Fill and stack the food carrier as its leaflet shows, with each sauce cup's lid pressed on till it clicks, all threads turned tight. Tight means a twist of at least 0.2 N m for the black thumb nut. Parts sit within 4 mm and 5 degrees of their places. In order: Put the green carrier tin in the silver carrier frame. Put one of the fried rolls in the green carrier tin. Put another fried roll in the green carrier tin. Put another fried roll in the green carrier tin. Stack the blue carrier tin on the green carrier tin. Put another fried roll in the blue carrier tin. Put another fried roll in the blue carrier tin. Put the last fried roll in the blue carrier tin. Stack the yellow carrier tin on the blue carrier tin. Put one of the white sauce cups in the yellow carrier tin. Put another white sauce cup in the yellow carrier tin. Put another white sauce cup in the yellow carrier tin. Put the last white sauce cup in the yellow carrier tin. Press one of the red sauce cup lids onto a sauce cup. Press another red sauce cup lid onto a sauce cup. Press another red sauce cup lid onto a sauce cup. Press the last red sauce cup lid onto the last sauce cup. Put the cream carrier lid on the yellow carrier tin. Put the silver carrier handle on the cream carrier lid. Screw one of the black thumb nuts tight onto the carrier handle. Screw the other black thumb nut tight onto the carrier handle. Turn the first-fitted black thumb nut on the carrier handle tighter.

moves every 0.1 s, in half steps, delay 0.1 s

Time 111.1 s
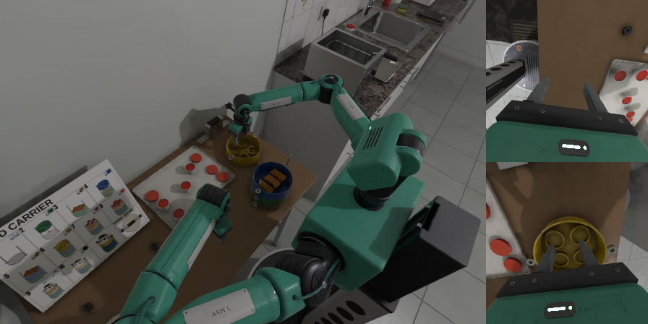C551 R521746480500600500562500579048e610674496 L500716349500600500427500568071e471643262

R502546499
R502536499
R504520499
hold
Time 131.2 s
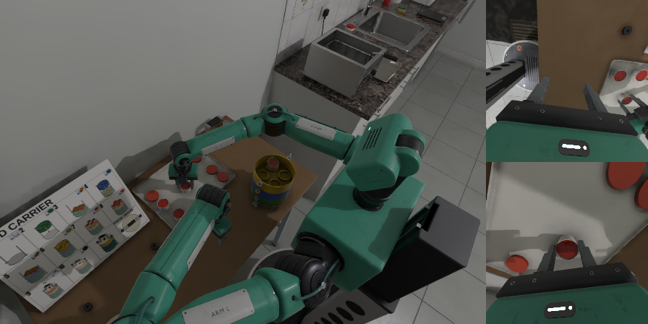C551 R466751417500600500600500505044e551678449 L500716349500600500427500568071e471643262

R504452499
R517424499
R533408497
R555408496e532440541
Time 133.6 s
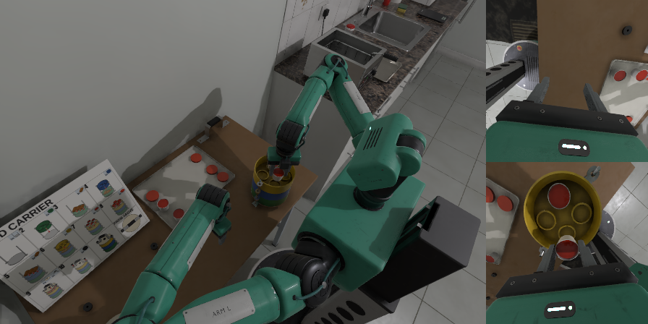C551 R556710409500600500600500505044e602646489 L499716349500600500427500568071e471643262

hold
R501522502
R501544504500498500500
R502552503
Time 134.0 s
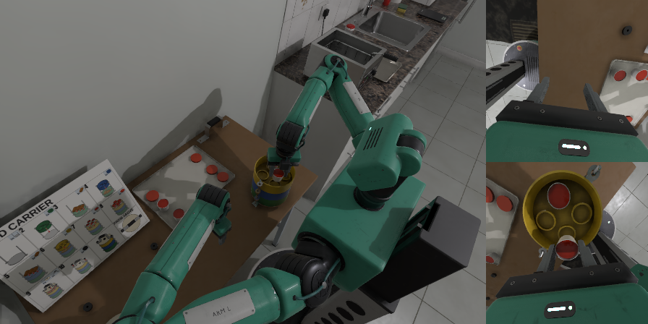C551 R556712410500600500600500504044e602647489 L500715348500600500427500568071e471643262

R503552500
R503542498
R502528499
R503514500
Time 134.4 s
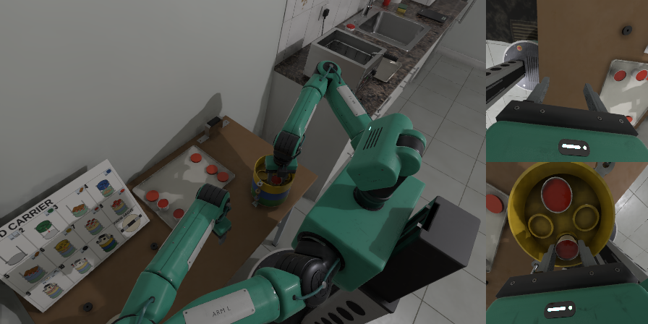C551 R557724410500600500600500506044e599656490 L500716349500600500427500568071e472643262

hold
hold
R503498500
hold
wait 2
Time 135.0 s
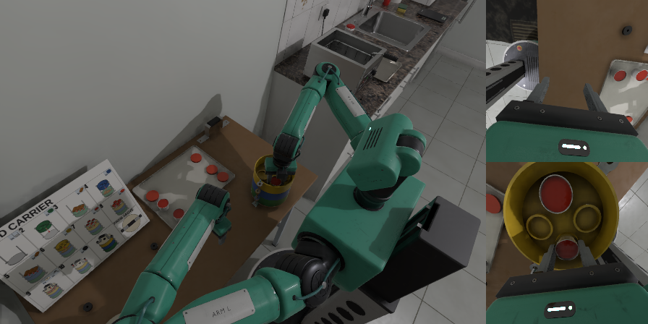C551 R556725410500600500600500505044e600656490 L500716349500600500427500568071e471643262

R502500499500500500510 L487512515500500500487
R502494499 L469526531
R501468502 L452538546
R503440508 L442544556e478500560
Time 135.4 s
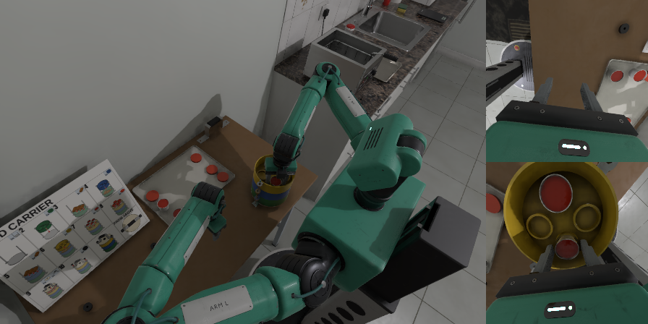C551 R556722410500600500600500505054e600654490 L493721355500600500427500568058e468644268

R502422529 L439548559e479502564
R500420556501500502500 L438548560e479510564
R497448588 L437550563e478514567
R495484609 L437550563e481516567
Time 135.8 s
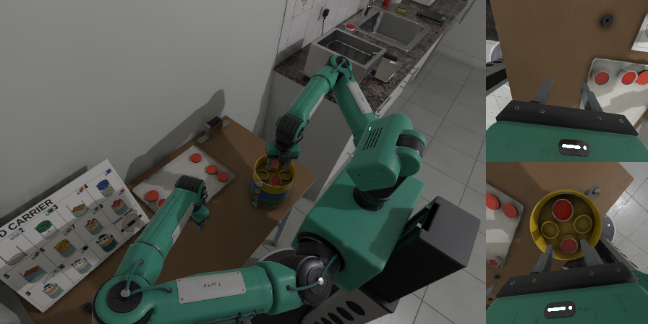C551 R555707421499600500600501505054e614648493 L479732368501600500427501568058e464645282

R495506619 L438548560
R494510620 L441544558
R493510616e570524512 L454534545
R493512616e559522508 L467524530
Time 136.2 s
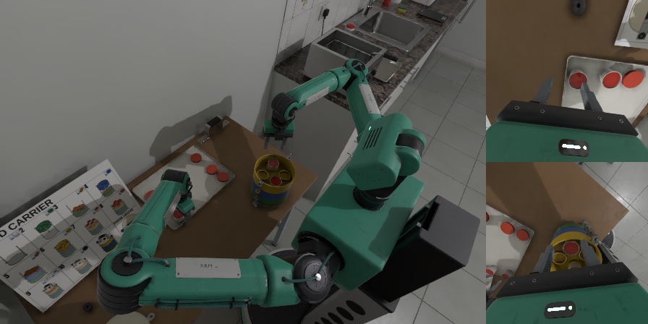C551 R553709448500600500600500505054e632655498 L466742380501600499427501568058e460650295

R495512615e546520505 L484510515
R494512618e537516502
R491510617 L502498499
R493510616
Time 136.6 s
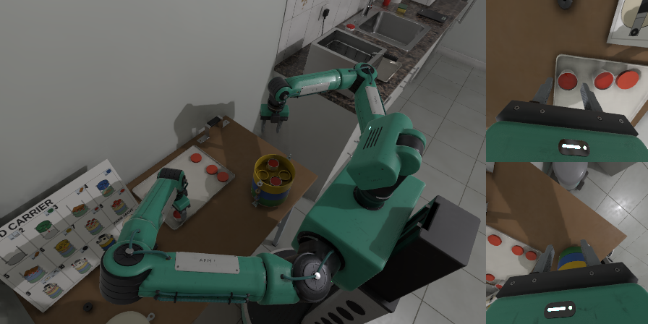C551 R552712474500600500600500505054e641659498 L464744382500600500427500568058e460651297

R492510614
R492512612
R494510590
R496506564
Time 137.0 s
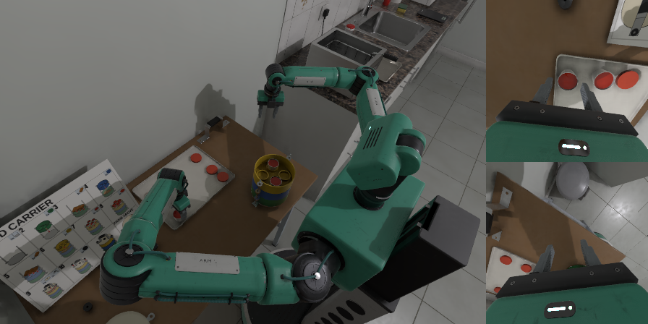C551 R550715498500600499600500505054e643662499 L464744382500600500427500568058e460651297

R496502531
R499498508
hold
hold
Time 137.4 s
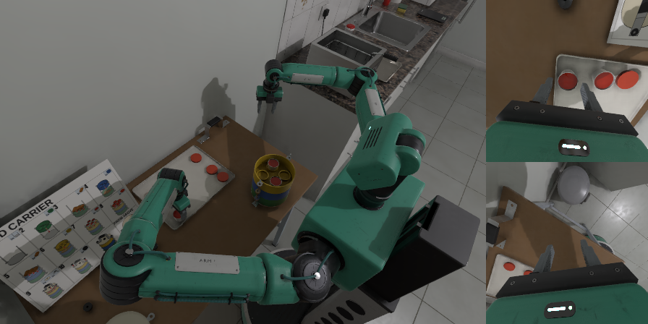C551 R550715502500600500600500505054e643662499 L464744382500600500427500568058e460651297

hold
hold
R499498496
R496498495
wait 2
